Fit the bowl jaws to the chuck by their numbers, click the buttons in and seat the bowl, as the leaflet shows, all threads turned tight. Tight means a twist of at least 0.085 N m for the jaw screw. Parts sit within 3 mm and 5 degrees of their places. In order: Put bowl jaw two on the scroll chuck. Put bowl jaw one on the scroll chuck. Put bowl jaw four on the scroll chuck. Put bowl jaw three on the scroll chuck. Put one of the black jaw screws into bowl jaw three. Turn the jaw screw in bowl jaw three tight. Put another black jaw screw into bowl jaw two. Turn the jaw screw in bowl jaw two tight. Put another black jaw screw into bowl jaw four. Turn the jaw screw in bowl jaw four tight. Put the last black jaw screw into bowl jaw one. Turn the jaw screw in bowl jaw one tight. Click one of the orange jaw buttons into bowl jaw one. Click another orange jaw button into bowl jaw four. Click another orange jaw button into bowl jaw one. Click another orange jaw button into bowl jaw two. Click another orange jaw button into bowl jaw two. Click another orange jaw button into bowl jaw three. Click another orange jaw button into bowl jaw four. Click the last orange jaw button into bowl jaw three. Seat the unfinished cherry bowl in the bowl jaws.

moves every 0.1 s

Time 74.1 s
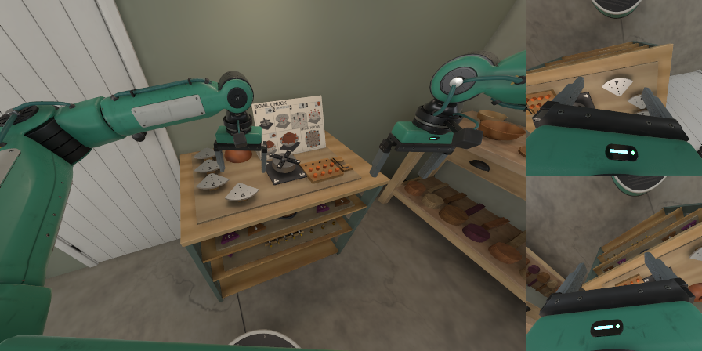C542 R582575330500600499400500503110e637502257 L484585348500600500400500504110e394543322

R499499499 L499499499
B502498501
B506493504
B511485509
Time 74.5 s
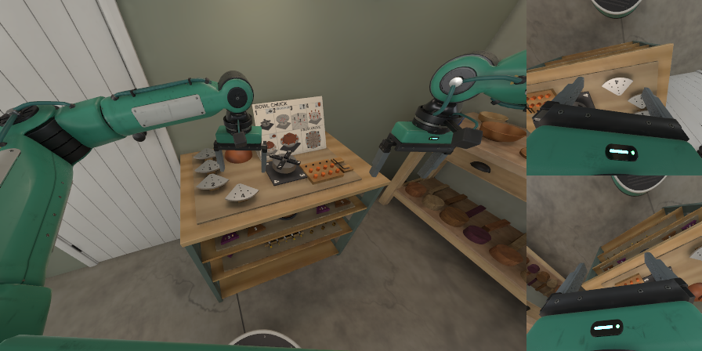C542 R582574330500600499400500503110e637502258 L484585349500600500400500504110e395543323

B517478514
B522471518
B528465522
B532460525
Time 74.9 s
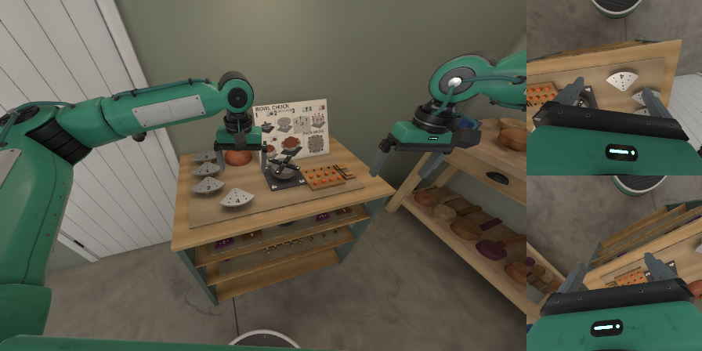C542 R582575331500600499400500503110e635502255 L484585349500600500400500504110e393543322

B536455528
B538451530
B541448532
B543447533
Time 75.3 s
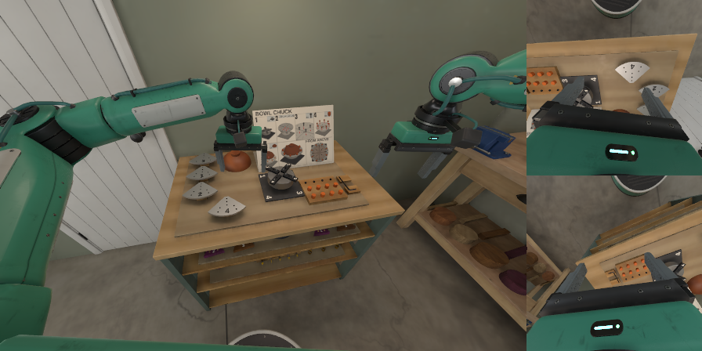C542 R582575330500600499400500503110e634502254 L484585349500600500400500504110e393543322

B544445534
B544445534
B542447533
B541449532
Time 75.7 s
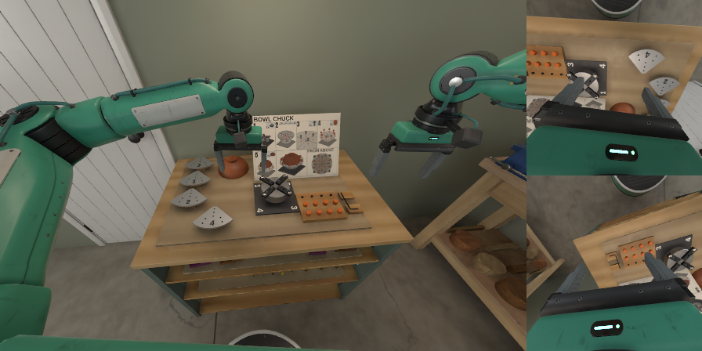C542 R582575330500600499400500503110e636502257 L484585348500600500400500504110e394543322

B539452530
B536456528
B531460525
B526466521
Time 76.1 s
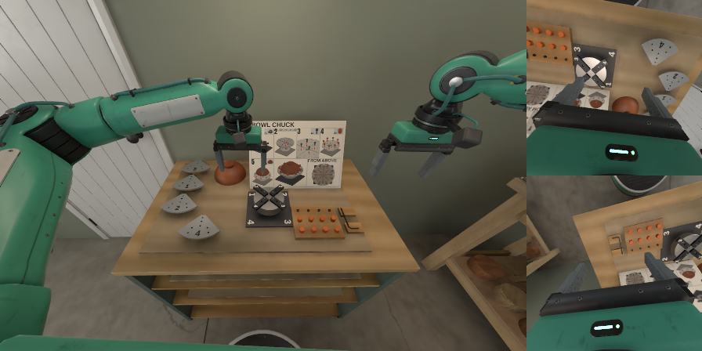C542 R582575330500600499400500503110e634502254 L483585348500600500400500503110e392543321

B521472517
B516479513
B510487508
B505494504
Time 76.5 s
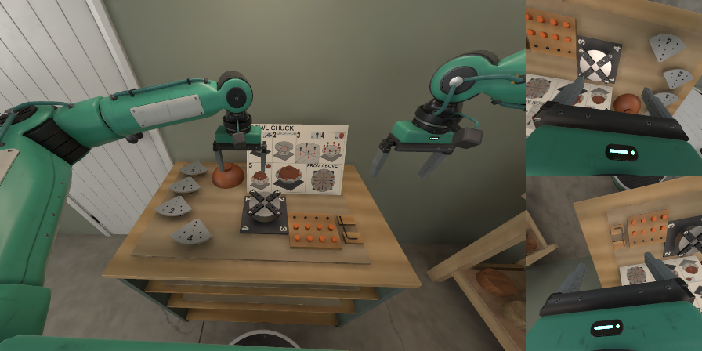C542 R581575330500600499400500503110e636502256 L483585348500600500400500504110e393543321

hold
hold
hold
hold
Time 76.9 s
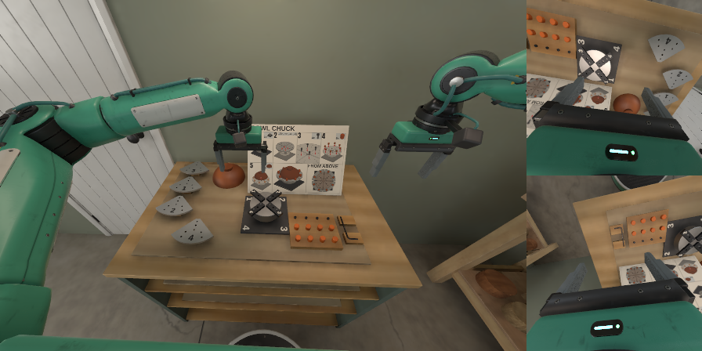C542 R582575330500600499400500503110e637502257 L484585348500600500400500504110e394543323

hold
hold
hold
hold
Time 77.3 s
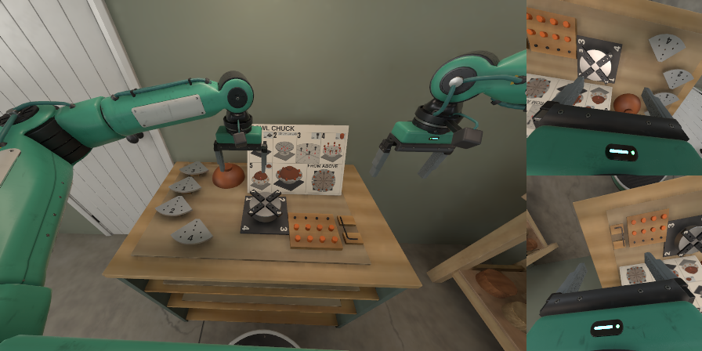C542 R582575330500600499400500503110e637502257 L484585348500600500400500504110e394543322

hold
R501499499
R504499499500501500500
R507498498501502500500
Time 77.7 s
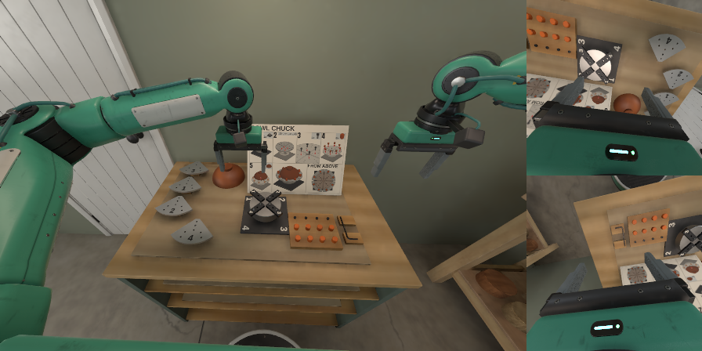C542 R583575330500600499400500504110e637503257 L484585348500600500400500504110e394543322

R509498496501503500500e503501493
R513498495501503501500e504501490
R516498495501504501500e506503488
R518498494502505501500e508505486
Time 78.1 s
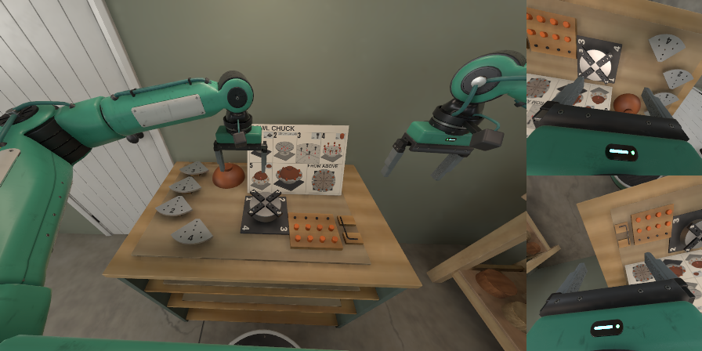C542 R589574329498600500400498508110e640504252 L484585348500600500400500504110e394543322

R520499493502505501500e509507484
R522500492502505501500e510509483
R523502491502506502500e510511481
R524503490502507503500e510512480
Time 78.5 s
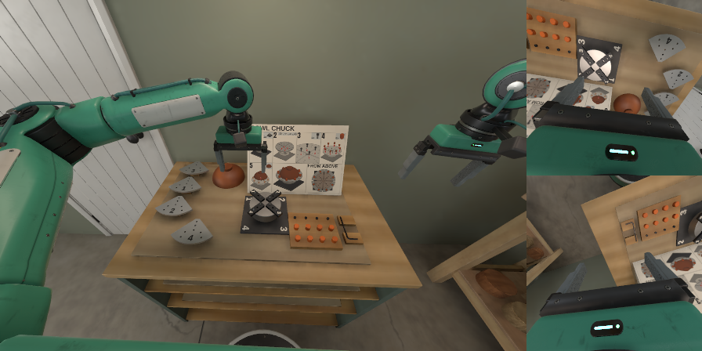C542 R599575326495600504402494518110e645508243 L484585348500600500400500504110e394543322

R524505489501507503500e511515480
R523507488501506503500e512518480
R521510488501506504500e513521479
R518512488501505505500e512523481
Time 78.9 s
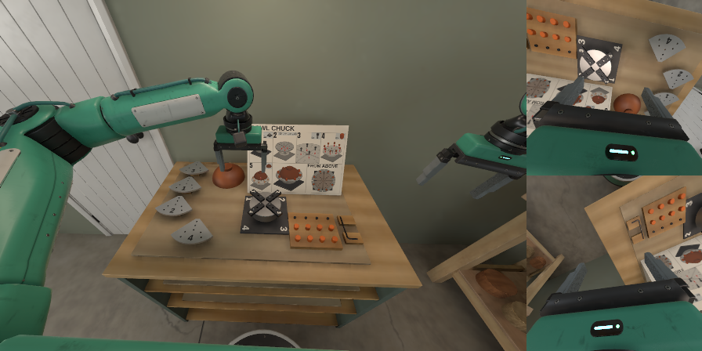C542 R609579321489599507404488527110e650517233 L484585349500600500400500504110e394543322

R515514488501505506500e512526483
R511517489501504506500e512530485
R507519491501503506500
R502521493501502507500e510534492
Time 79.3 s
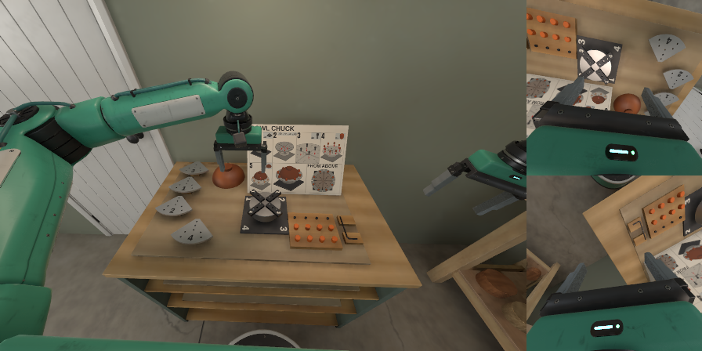C542 R613587318479597509408478531110e656530225 L484585349500600500400500504110e394543323

R497523494501501507500e509537496
R492524496500499507500e508538502
R487523499500497507500e507540507
R481523502500496507500e507543510
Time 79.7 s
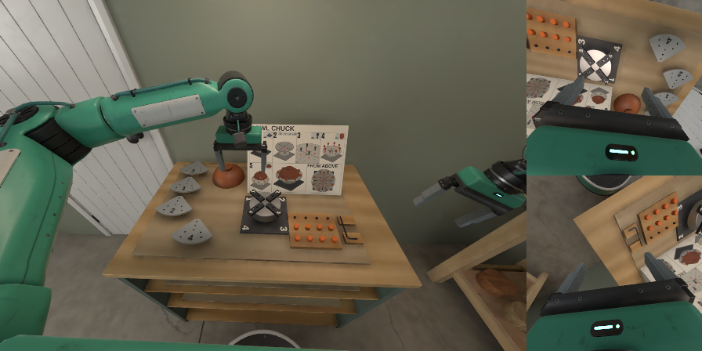C542 R609598317468594509410467529110e659545224 L484585349500600500400500504110e394543323

R476522504500495507500e505542517
R471520506500494506500
R466518507501492505500e500537525 Le501501500
R463516508501491505500e499532529
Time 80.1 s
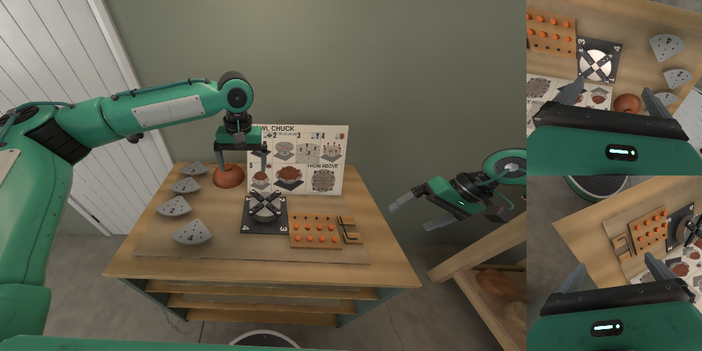C542 R597607320459591506411459520110e660562232 L484585349500600500400500504110e394543322

R460512509501490504500e496526535
R459511509501489502500e494524538
R459508508502488501500e492518539
R459506507502487500500e492512538
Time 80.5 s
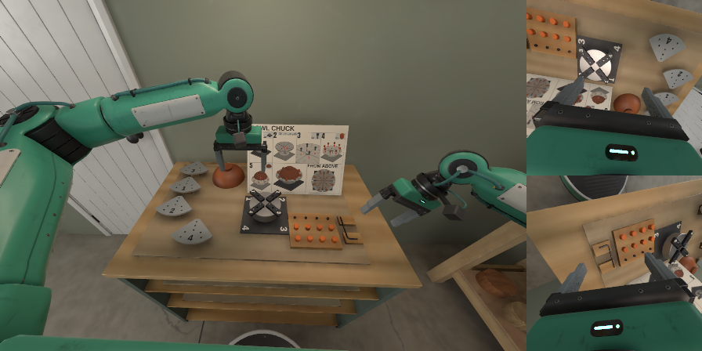C542 R579611324456590500410456503110e658571247 L484585349500600500400500504110e394543322

R459504505502487499500e489507541
R461502504502488497500e488502541
R464501503502488496500e487498540
R466500503503487495500e486495539
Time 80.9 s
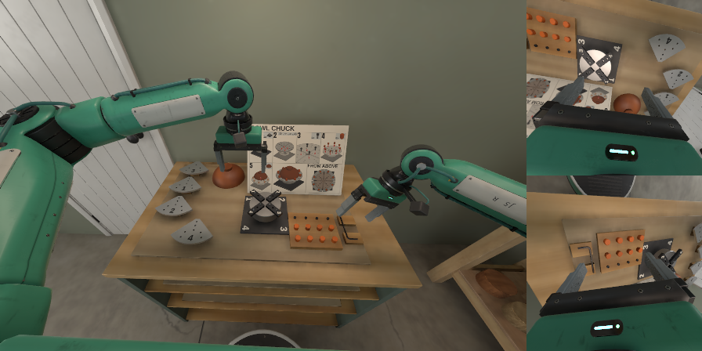C542 R563613326461592494409461485110e653572264 L484585348500600500400500504110e394543322

R470500502503488494500e485490537
R473499500503489493500e485484535
R476499500503489493500e484483533
R480499500503490493500e484484529
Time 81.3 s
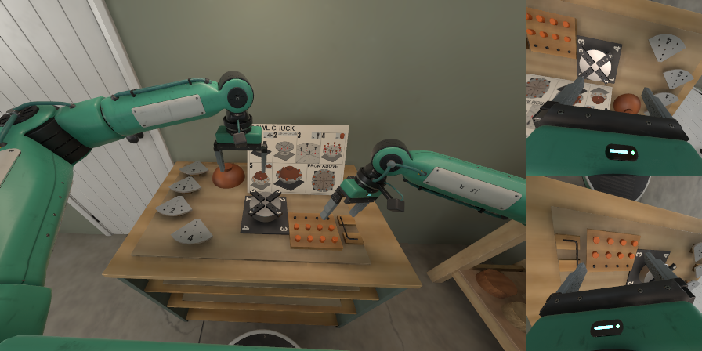C542 R553613327472596493410471467110e647566279 L484585348500600500400500504110e394543322

R483498500504491492500e484480527
R486498499504491492500e485479523 Le501503501
R489499499503492492500e486479520
R491498500503493493500e487479517
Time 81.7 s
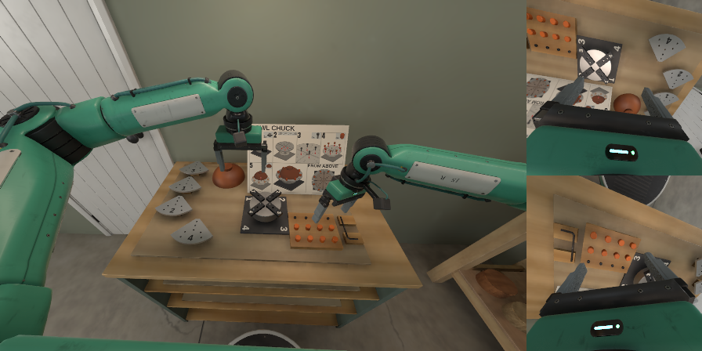C542 R548613327483598495412483456110e641557288 L484585348500600500400500503110e394543322

R494498500503494493500e487482515
R496497500503495493500e488482513
R497499500502496494500e489483511
R498499500502497495500
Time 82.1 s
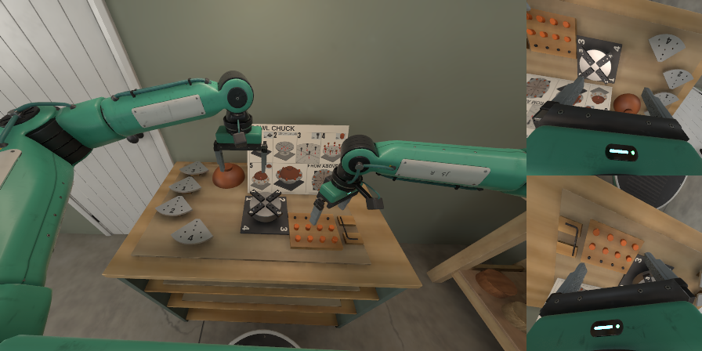C542 R546613327494600498415494448110e636549294 L484585348500600500400500504110e394543322

R498498500502497495500e491488508
R499498500502498496500
R499498500501498497500e496492504
R500499499
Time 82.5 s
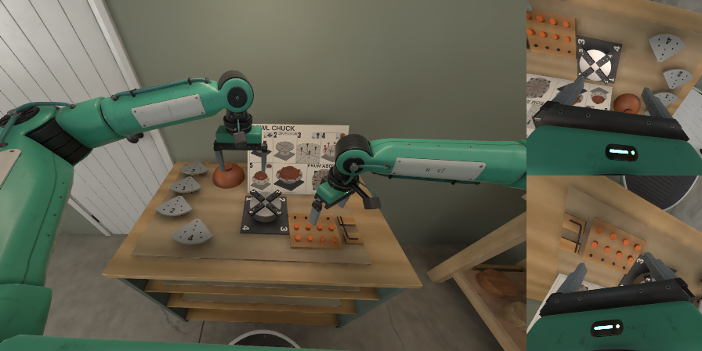C542 R546612328500600500416500445110e633545296 L484585348500600500400500504110e394543322

hold
hold
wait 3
R499498498
hold
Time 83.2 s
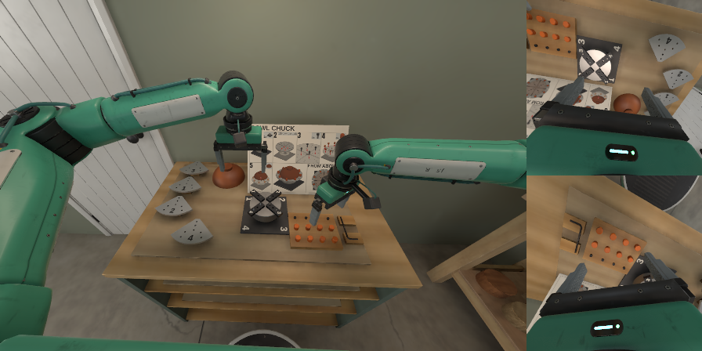C542 R546612328500600500416499445110e633545296 L484585348500600500400500504110e394543322

hold
R498500500500499500484 L498500499500501500500
R493502506500497500500 L490504500500505500500
R485505514501494500460 L480509501500511500500
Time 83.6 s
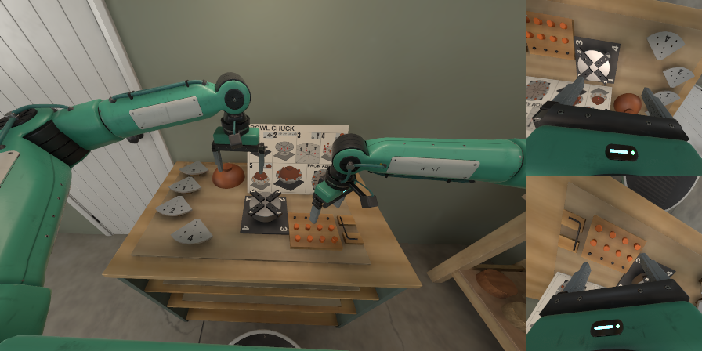C542 R544613330499600500418499443083e631545297 L481586349500600500400500509110e392544322

R476509523501490499467 L464515503500520500500
R469513531500487499460 L451521505500528500500e462517481
R466516533500487500469 L444525506500532500500e459516476
R469520531500487500480 L442527505500534500500
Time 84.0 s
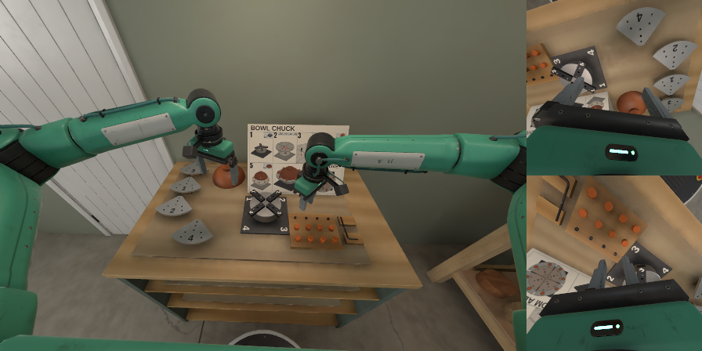C542 R532619343500600499430500429021e620547308 L461596351500600500413500549110e378550314

R478526522501490500500 L442526505500535500500
R487531513501494500500e482515513 L443525505500534500500
R495530505 L443525505500534500500
R499523501 L444526505500535500500e471512469
